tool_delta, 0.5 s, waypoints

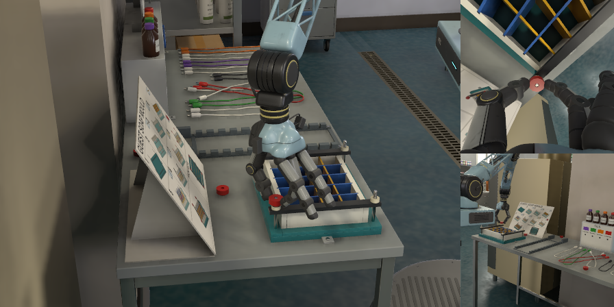R 88 748 1308, 3 100 -4, 74 -5 -68, 26, tips 0 -26 175, 30 118 162, 0 23 177, -30 117 163. Base. Camera 1736, -1 44 90, 100 2 0

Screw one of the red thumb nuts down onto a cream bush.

R499499499500495613485t500513495i500485510m500480492r500485510 B500500500
